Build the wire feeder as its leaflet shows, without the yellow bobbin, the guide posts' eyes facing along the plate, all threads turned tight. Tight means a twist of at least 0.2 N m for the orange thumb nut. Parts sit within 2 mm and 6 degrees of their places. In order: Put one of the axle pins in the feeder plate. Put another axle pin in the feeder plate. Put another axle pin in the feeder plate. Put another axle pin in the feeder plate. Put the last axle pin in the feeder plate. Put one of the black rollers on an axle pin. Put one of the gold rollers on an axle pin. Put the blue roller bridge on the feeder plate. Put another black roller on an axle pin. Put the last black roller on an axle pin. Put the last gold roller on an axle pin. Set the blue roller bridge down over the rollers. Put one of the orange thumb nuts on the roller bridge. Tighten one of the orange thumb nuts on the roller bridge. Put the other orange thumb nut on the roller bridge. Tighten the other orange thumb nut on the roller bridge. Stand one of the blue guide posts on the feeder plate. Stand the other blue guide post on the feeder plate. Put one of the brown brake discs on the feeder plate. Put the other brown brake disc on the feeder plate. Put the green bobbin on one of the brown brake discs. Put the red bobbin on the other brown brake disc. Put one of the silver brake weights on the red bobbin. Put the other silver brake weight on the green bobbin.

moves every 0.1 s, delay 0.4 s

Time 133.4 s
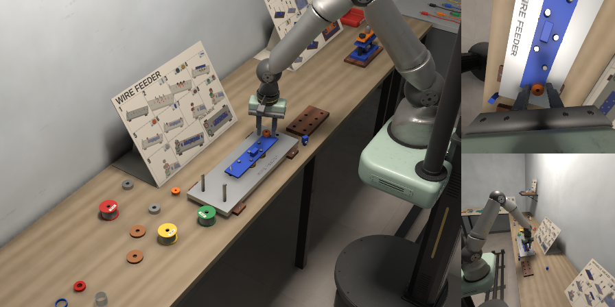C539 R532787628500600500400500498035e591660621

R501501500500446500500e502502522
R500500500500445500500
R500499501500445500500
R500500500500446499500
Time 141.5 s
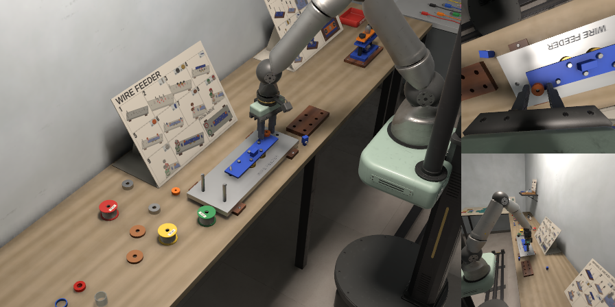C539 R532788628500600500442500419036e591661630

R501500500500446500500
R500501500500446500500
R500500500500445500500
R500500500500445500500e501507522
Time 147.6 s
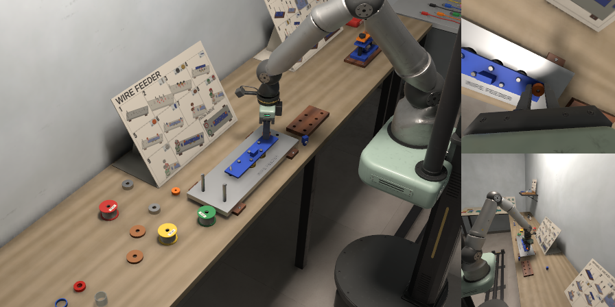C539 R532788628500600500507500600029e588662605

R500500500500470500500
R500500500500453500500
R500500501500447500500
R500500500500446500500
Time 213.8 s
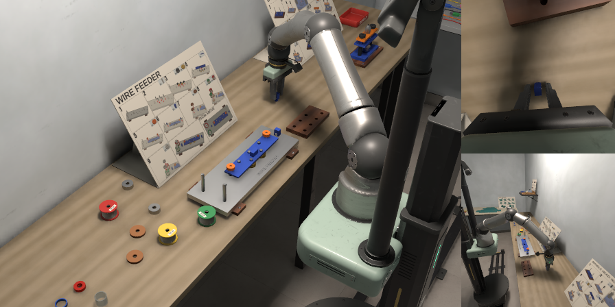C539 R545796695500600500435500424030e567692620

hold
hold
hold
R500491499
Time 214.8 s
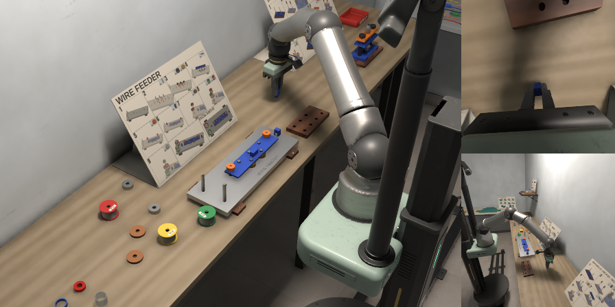C539 R544789693500600500435500424013e567687617

R482496450
R482496450500499500500
R482496450
R482496450499498500500
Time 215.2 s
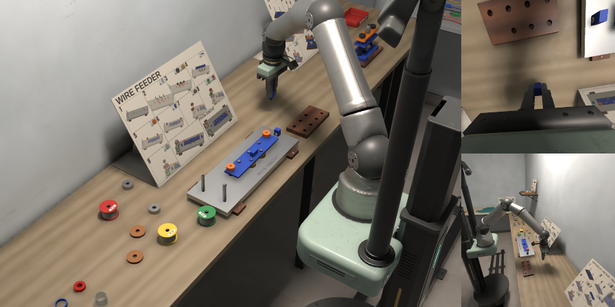C539 R536783673500600500436500423013e565673604

R481496450
R482496450
R482496450500499500500
R482497450
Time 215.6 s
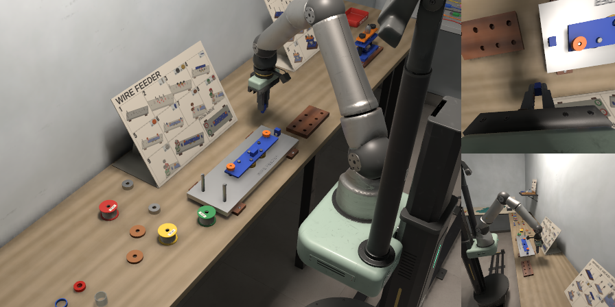C539 R528781651500600501438500422013e562663592

R482497450499498500500
R482496450
R482496450500499500500
R482496450500499500500
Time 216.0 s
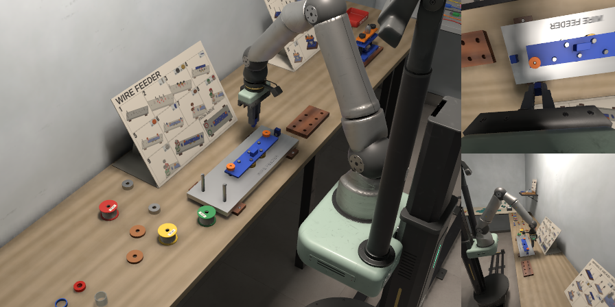C539 R520780629500600501439500421013e561657579

R482496451
R481496451499498500500
R482497450
R483499453500499500500
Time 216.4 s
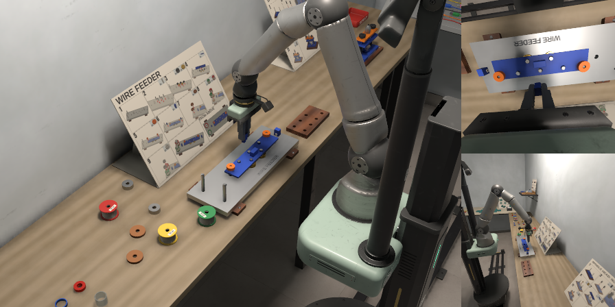C539 R512778607500600501441500420013e560653568

R485503457500499500500
R488514467
R491524477
R495525488
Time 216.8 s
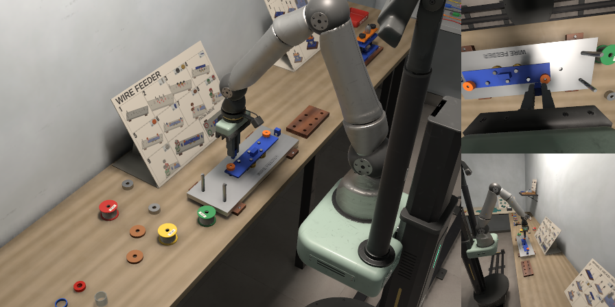C539 R504777586500600500442500418013e558651560

R499520496
R500511499
R500504500
hold
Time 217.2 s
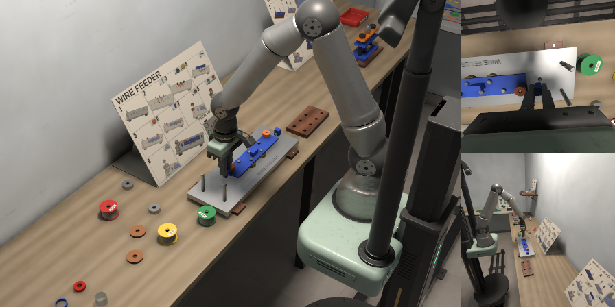C539 R500785575500600500443500418013e551654558

hold
hold
R500501500
R500503501
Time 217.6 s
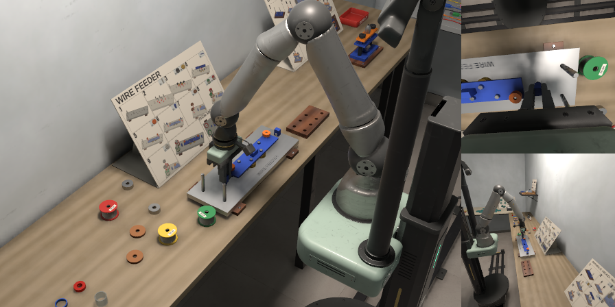C539 R500788575500600500443500418013e549655559

R500505501
R500505500
R500505500
R500505500
R500504500
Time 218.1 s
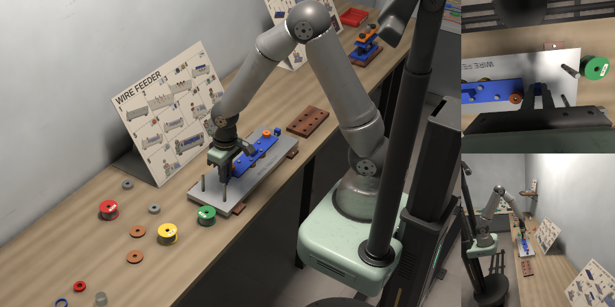C539 R500789575500600500443500418013e548656559

R500504500
hold
hold
R500501500500499500511
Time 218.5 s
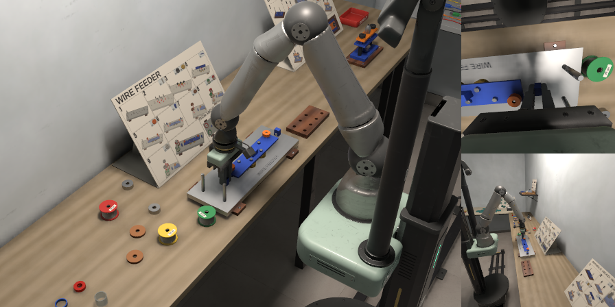C539 R500791575500600500443500418013e546657560

hold
R500501500500500500500
hold
R500498500
R500491500
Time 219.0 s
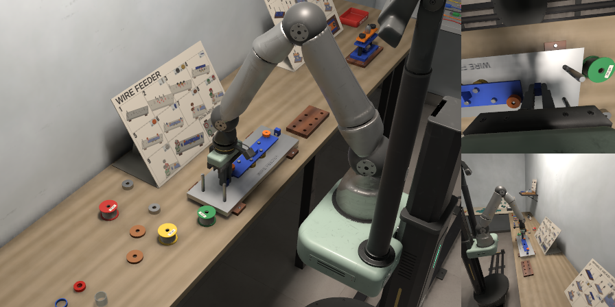C539 R500792575500600500443500418024e546657560

R499482500
R498469499
R494460496500500500536
R482464487
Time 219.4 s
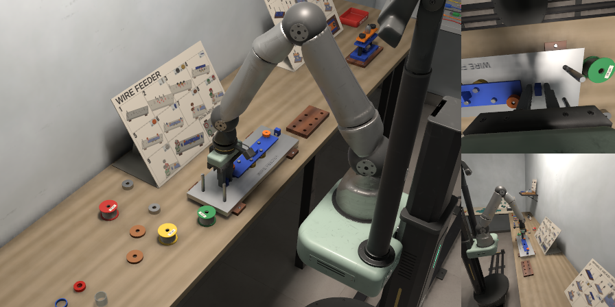C539 R500791575500600500443500418024e547656560

R470475478
R462488473
R460497472
R458501471
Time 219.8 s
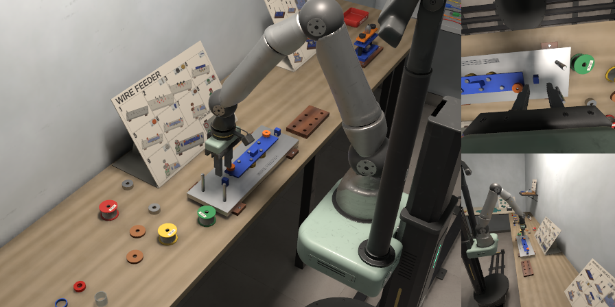C539 R496776572499600500443500418060e555651555

R458500470
R458500470
R458500471
R459501471
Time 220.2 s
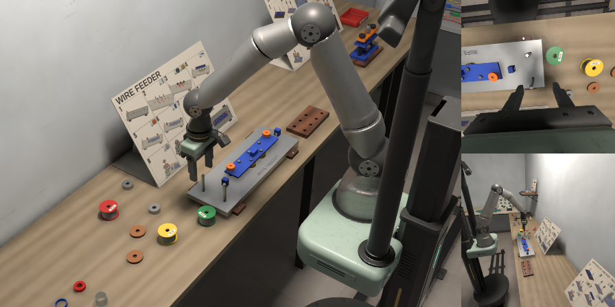C539 R478773561500600500443500418060e547655552

R459501471
R459502471
R461504472
R468512478
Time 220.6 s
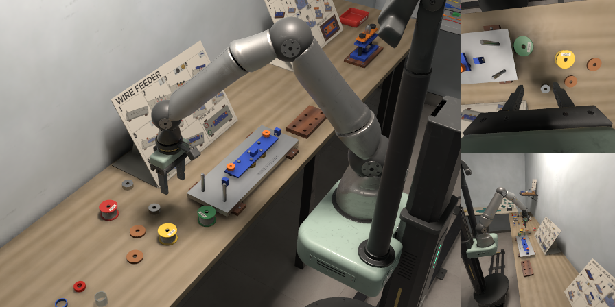C539 R460773548500600500443500418060e534663547

R477522485
R487529491
R495532496
R498528499
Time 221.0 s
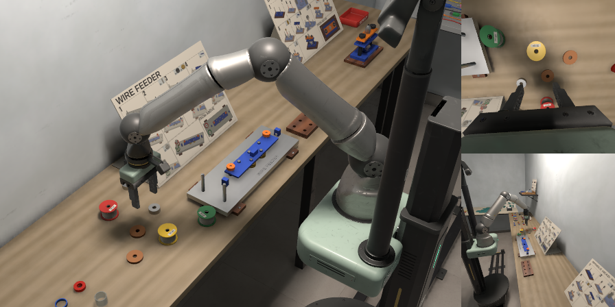C539 R443775536500600500443500418060e522673542

R500521500
R500510500
R500503500
hold
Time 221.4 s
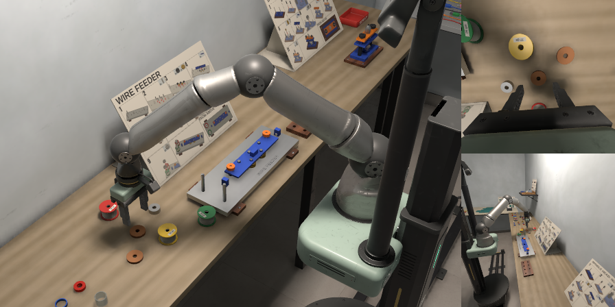C539 R440788534500600500443500418060e516681541

hold
R500507500
R500515500
R500520500
R500520500
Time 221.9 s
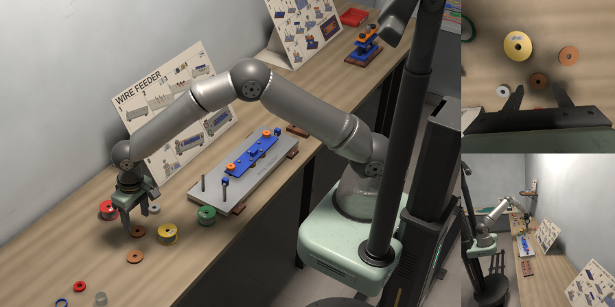C539 R440791534500600500443500418060e515682541

R500514500
R500507500
R500502500
hold
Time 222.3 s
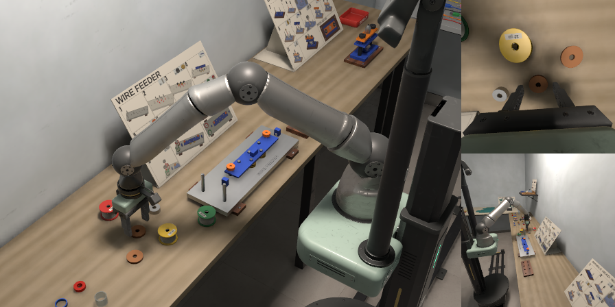C539 R440797534500600500443500418060e512686541

R500500500500500500460
R500500500500500500460
R500500500500500500460
R500500500500500500490
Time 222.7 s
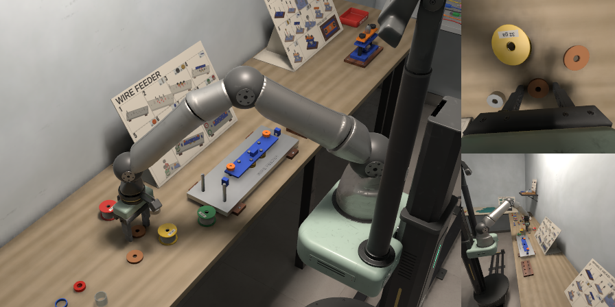C539 R440800534500600500443500418060e512687541

R500500500500500500490
R500500500500500500490
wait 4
R505493504
R511485509
R521478517
R531476525
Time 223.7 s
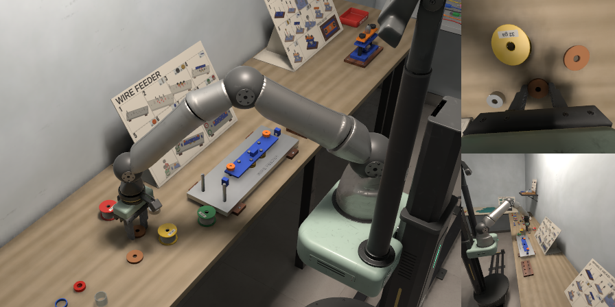C539 R440800534500600500443500418043e512687541

R537474530
R538475530e531469519
R537475530
R537475531
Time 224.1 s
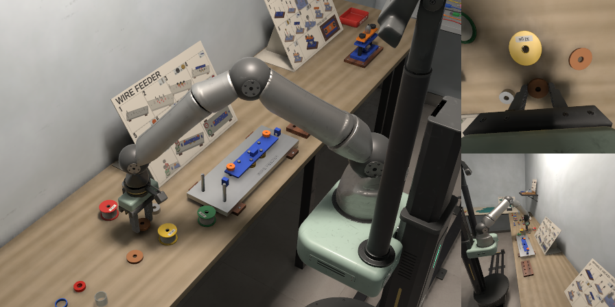C539 R446793539499600500443500418043e519677545

R538475530
R537476530
R536480529
R532488526
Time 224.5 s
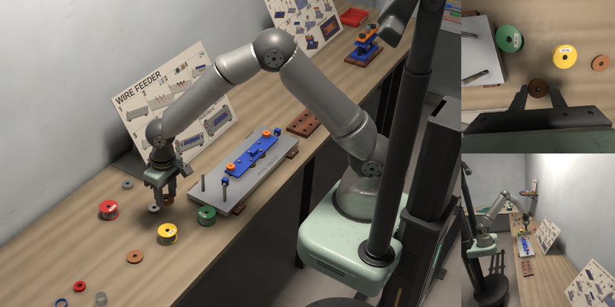C539 R463782552499600500443500418043e534663552

R521501518
R510511509
R503510503
hold
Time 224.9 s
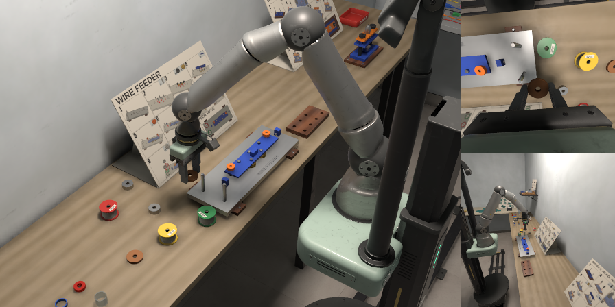C539 R479773565499600500443500418043e549654555

hold
R500501500
hold
R500502500
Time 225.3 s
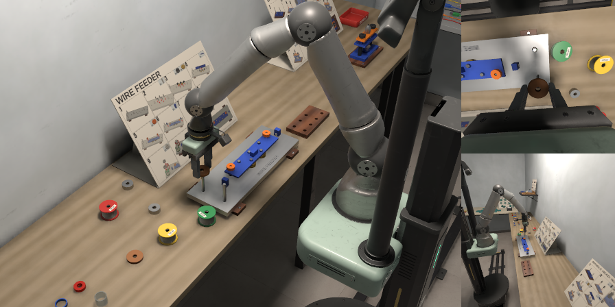C539 R484776569500600500443500418043e548655556

R500504500
R500505499
R500505499
R500505500
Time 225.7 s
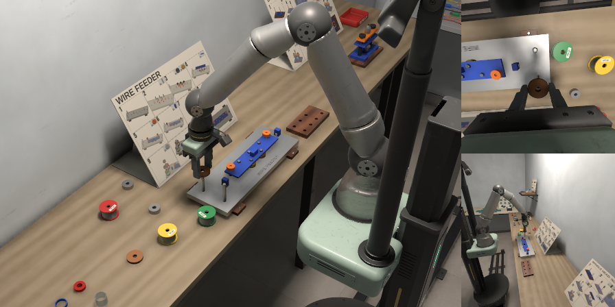C539 R484776569500600500443500418043e548655556

R500505501
hold
hold
hold
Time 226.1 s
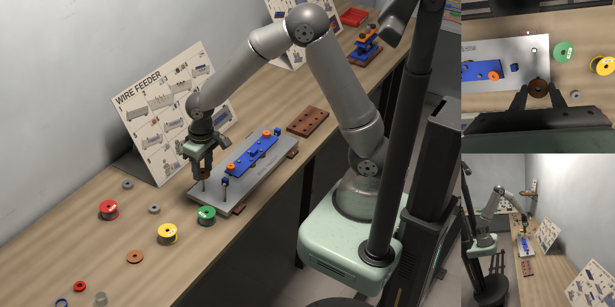C539 R484778568500600500443500418043e547656556

R500506500
R500514500
R500521500
R500524500
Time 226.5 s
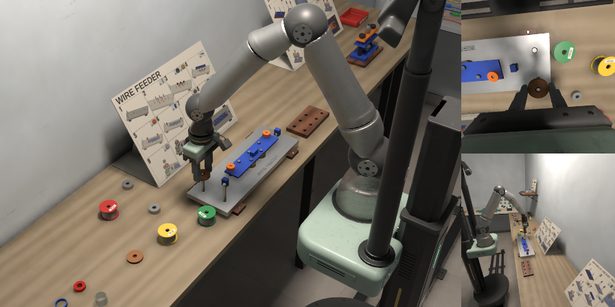C539 R484779569500600500443500418043e546656557

R500523500
R500520500
R500513500
R500505500
